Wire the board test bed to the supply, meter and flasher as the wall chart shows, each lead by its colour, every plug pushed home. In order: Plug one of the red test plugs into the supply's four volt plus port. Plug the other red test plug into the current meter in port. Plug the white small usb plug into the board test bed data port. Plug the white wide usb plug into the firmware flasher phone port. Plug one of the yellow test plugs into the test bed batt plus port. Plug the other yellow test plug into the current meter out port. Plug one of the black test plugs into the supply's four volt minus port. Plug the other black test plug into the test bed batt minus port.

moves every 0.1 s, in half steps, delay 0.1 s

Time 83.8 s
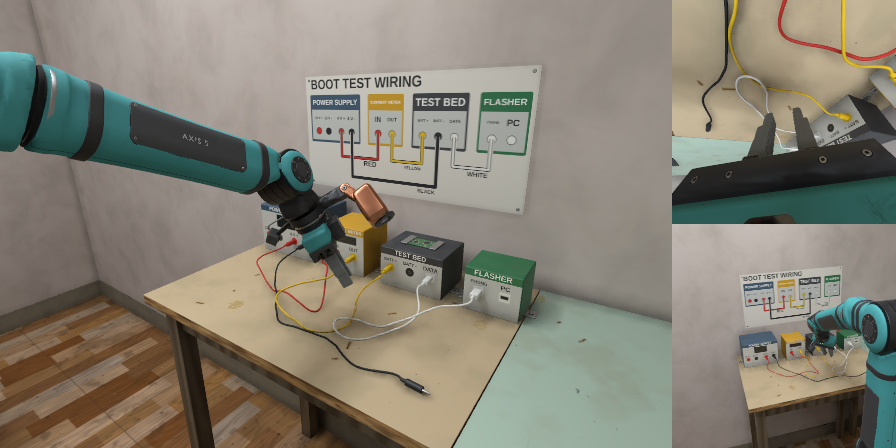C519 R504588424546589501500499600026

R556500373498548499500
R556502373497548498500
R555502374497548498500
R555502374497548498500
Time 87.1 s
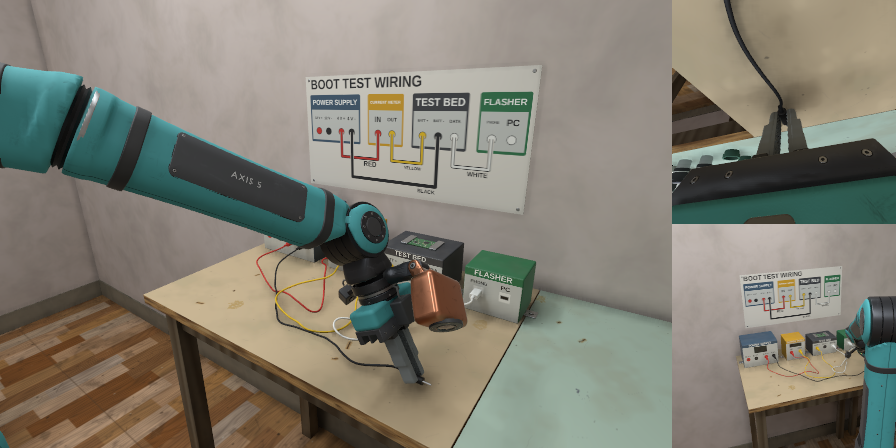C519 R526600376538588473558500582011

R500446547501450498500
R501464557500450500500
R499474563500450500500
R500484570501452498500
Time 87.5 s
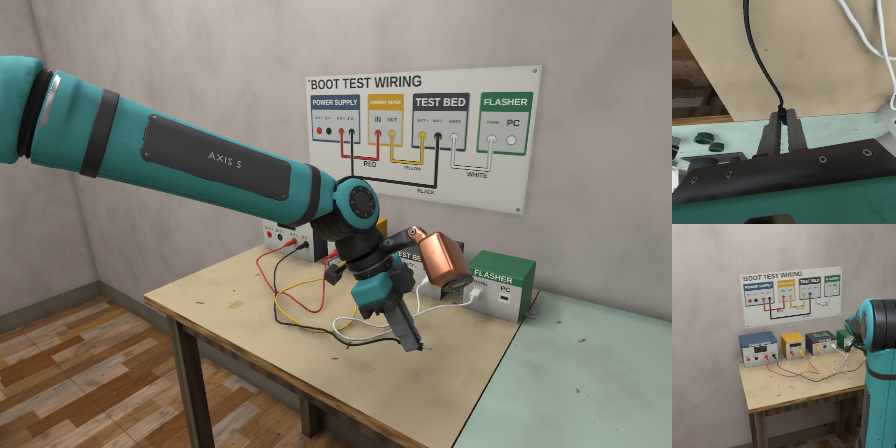C519 R527592383544588483535500594011

R499490574501452498500
R500496577503450499500
R500496577502450501500
R498496576502450501500
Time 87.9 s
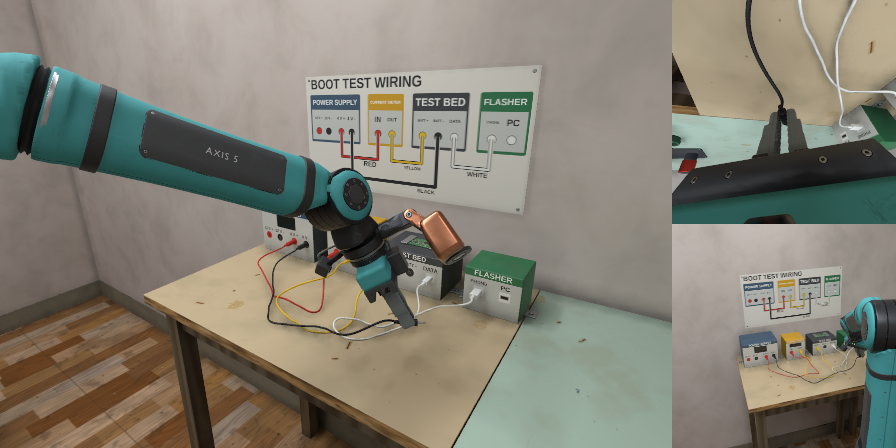C519 R527590397548588498504501600011

R497496578501450498500
R495496577503450499500
R497496578503450499500
R496496575502450501500
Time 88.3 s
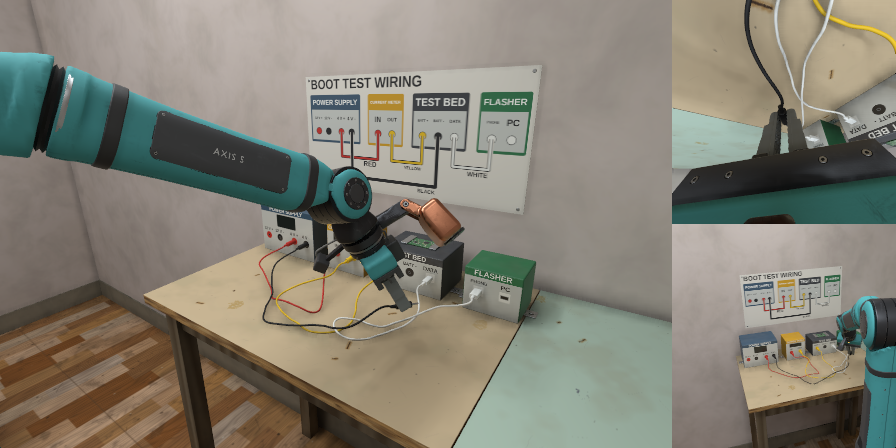C519 R527590410546588512474501597011

R497496578502450501500
R495498577502450501500
R497498578503452499500
R502504581503452499500
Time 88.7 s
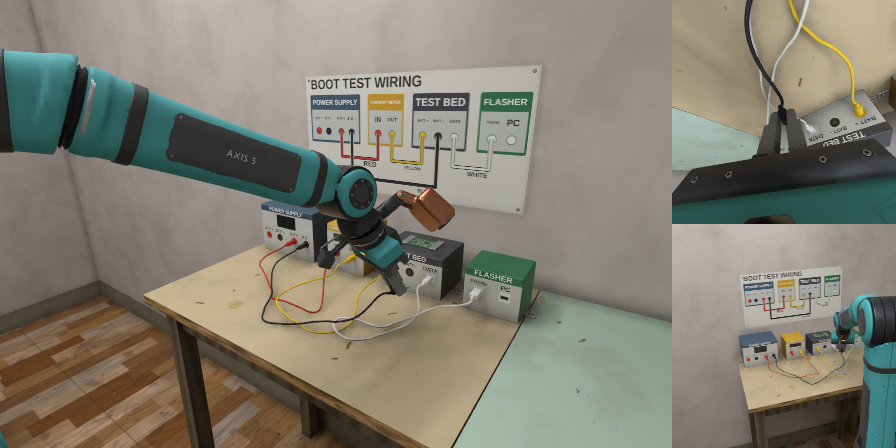C519 R526590421541588523451501587011

R508510582502452501500
R517518580502456501500
R522524572502464501500
R522524556502474501500
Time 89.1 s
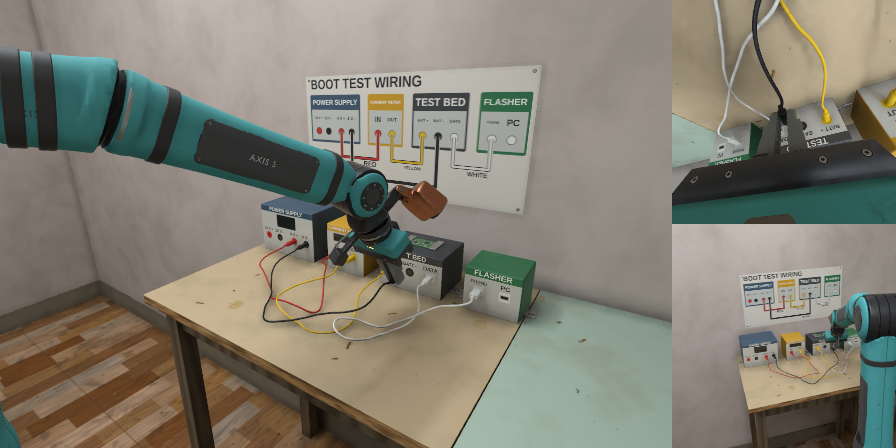C519 R528592437532588534427500568011

R518518536500484500500
R511512521
R505504510501496498500
R501502505
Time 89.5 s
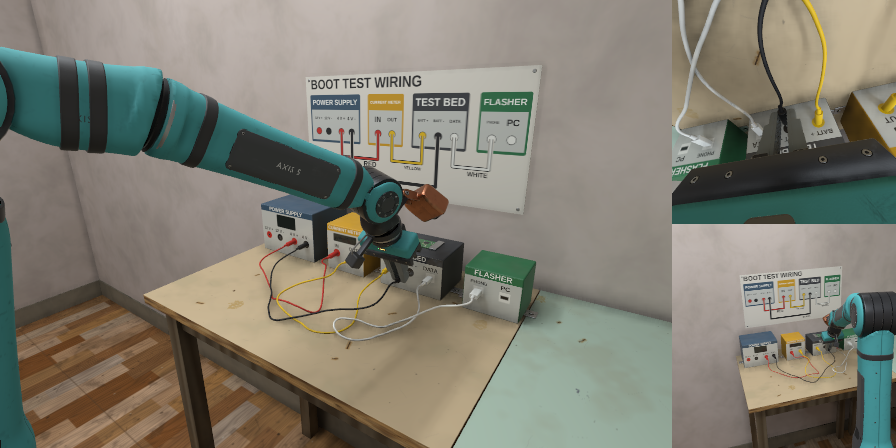C519 R531595443529588537420500561011

hold
hold
R498498499
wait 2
R500498500
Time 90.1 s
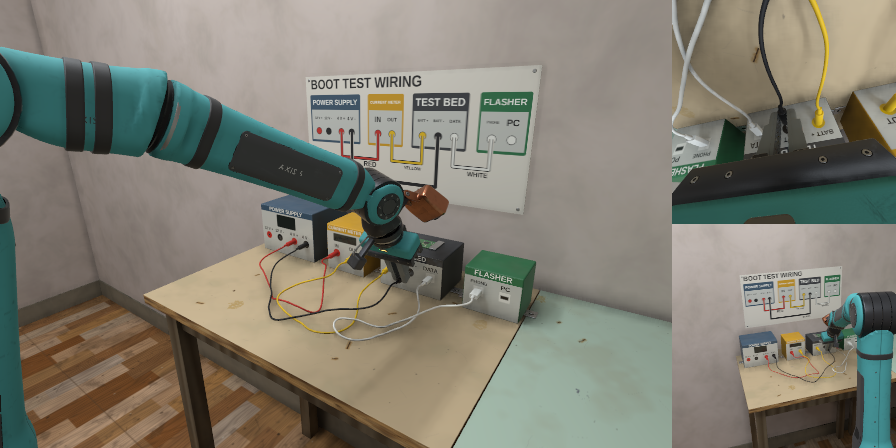C519 R531596444529588538420500560011

R501498503
R503498507
R505496508
R506496509
R506496509
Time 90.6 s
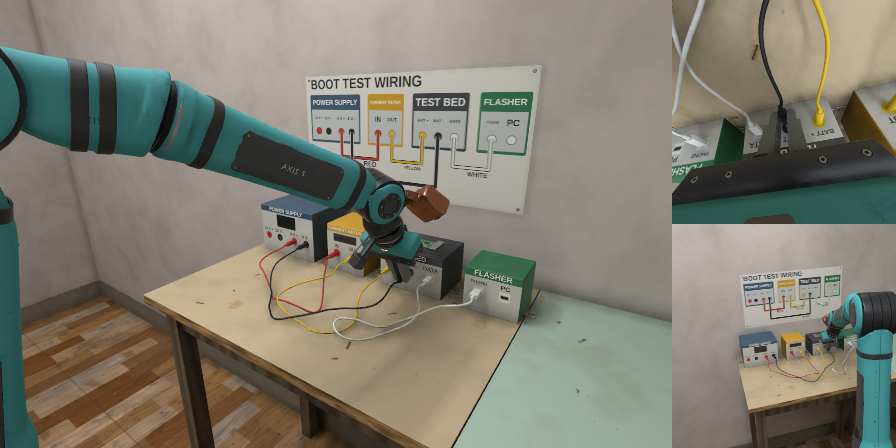C519 R532596445529588538420500560011

R505496510
R507496511
R507496511
R509498512
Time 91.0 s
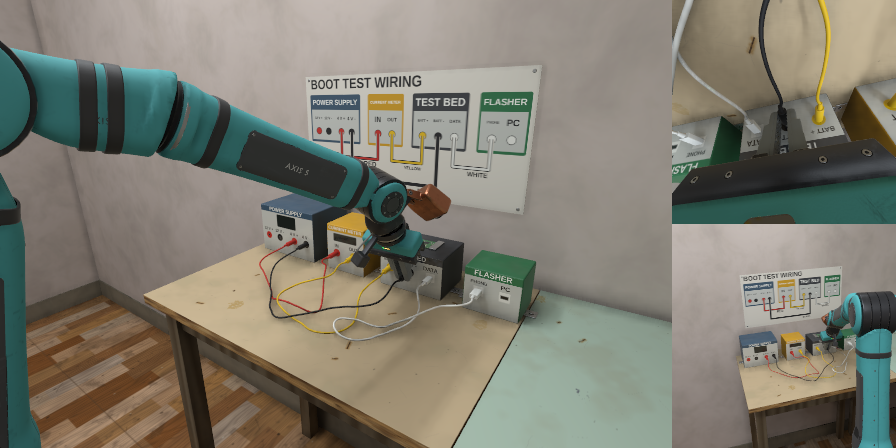C519 R533596446528588538420500560011

R509498512
R509498512
R509498512
hold
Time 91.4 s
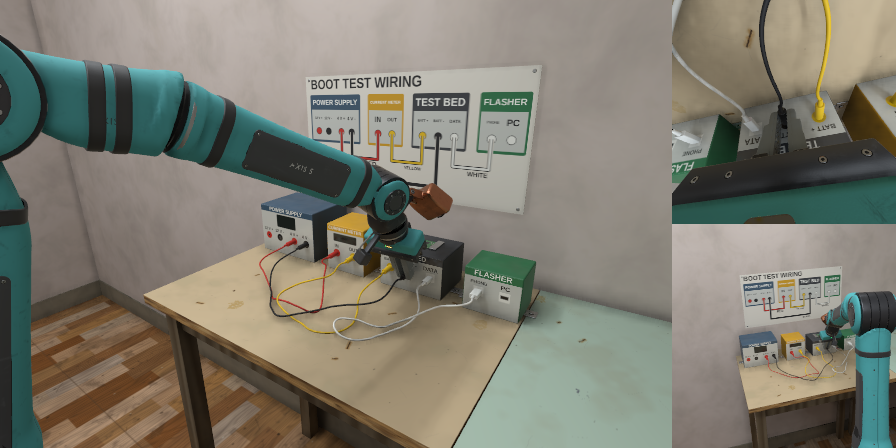C519 R534596447528588537420500560011

R502498504
R502498501
R498498499
R498498496
hold
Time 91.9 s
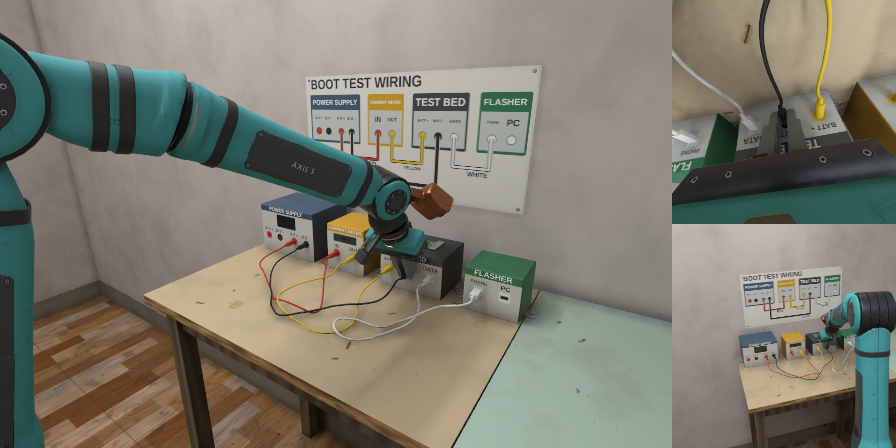C519 R535596448529588538420500560011

hold
R498498496500500500515
hold
hold
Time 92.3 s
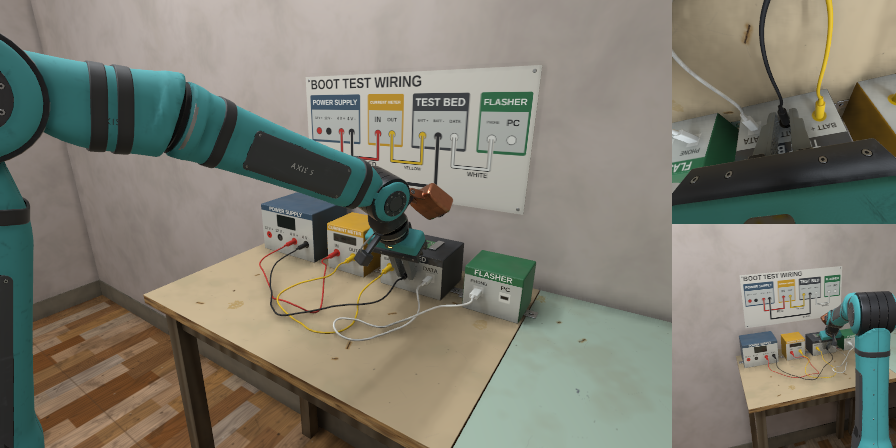C519 R535596448529588538420500560025

hold
R497494498
R493482493
R486464484500500500540
R475438471500500500540
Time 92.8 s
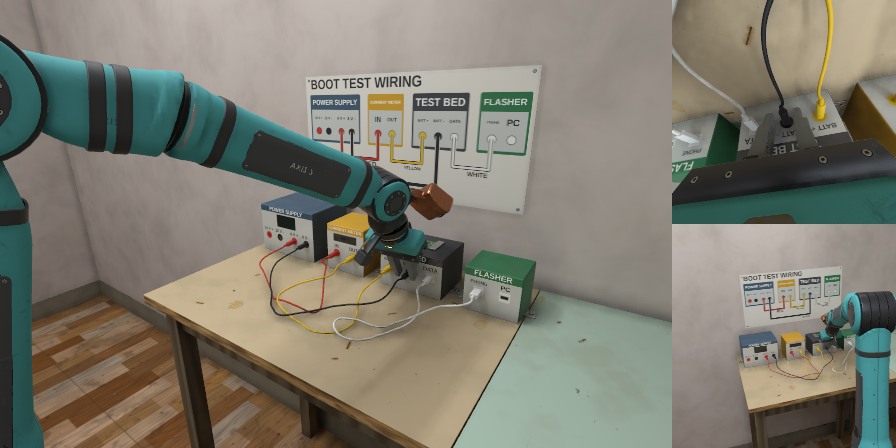C519 R534595447529588538420500560026

R465416458500500500540
R455404442500500500540
R449404434500500500540
R445408429500500500523
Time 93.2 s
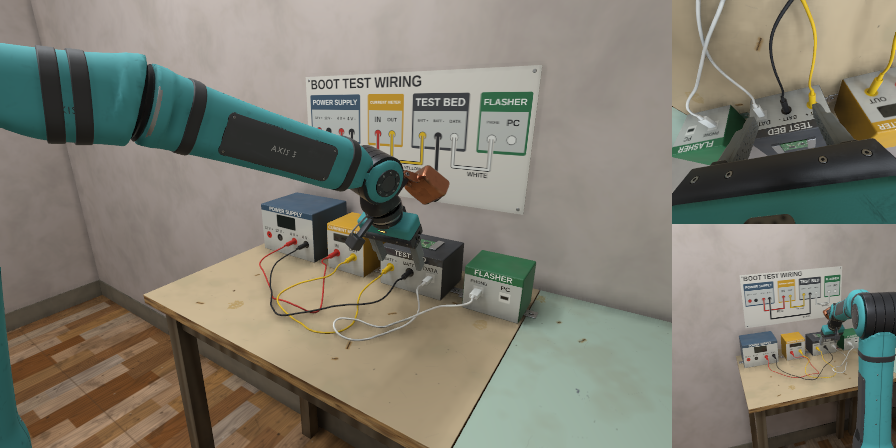C519 R530584441529588538420500560087

R445412429
R447418433
R452426440
R463442454
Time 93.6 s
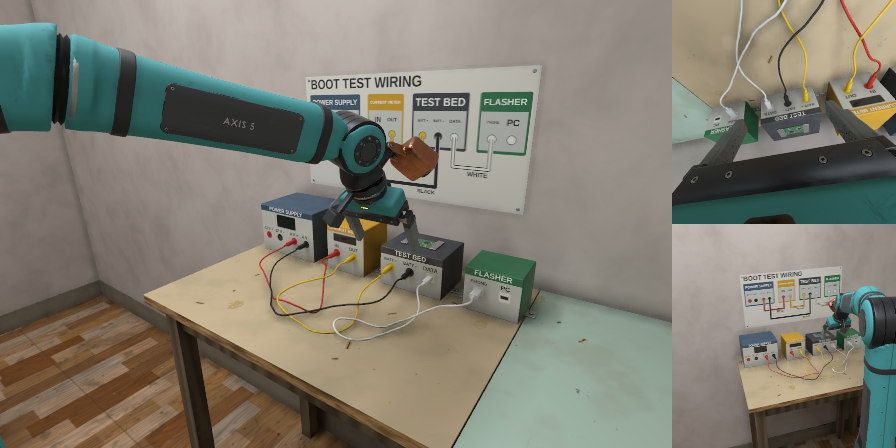C519 R521569429529588539420500560110

R473460467
R485478482
hold
hold
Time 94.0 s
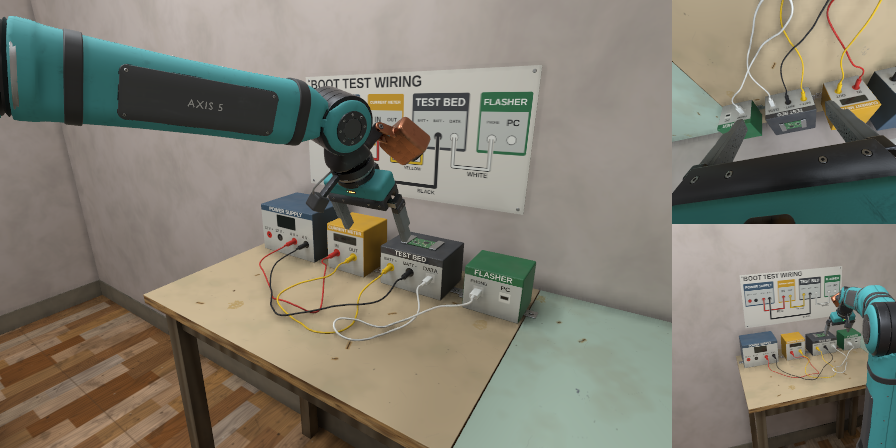C519 R516561423529588538420500560110

hold
hold
hold
hold
